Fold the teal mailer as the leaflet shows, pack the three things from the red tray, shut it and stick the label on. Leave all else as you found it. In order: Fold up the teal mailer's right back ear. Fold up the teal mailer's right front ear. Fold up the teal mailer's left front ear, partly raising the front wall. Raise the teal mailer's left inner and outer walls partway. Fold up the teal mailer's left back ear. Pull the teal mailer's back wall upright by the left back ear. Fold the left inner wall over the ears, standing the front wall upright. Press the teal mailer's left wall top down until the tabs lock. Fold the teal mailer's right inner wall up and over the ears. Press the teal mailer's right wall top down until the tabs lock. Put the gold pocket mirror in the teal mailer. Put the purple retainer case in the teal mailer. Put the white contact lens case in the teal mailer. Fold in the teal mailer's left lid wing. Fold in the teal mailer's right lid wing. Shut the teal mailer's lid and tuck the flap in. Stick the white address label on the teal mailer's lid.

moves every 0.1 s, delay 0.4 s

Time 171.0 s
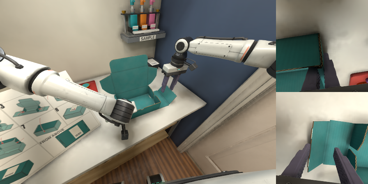C544 R543601358493600498407493463057e596526303 L471614328477581555407500462009e421522292 E491545

R518537508
R502527502
R491509497
R487497495
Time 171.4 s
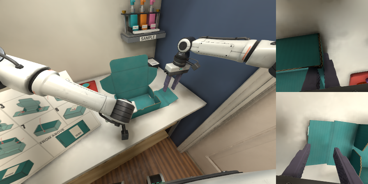C544 R551606361492600497408491463056e598528302 L471613328477581555407500462009e421522292 E491545

R488491496
R486488495
R483488494500500500500e495491502
R482493493501500496500e490489504
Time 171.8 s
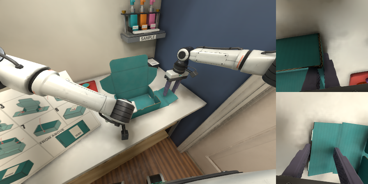C544 R549612361492600497407492463057e597531303 L471614328477581555407500462009e421522292 E491545

R484496494502500493500e487489505
R490499497502500495500
hold
R499501500
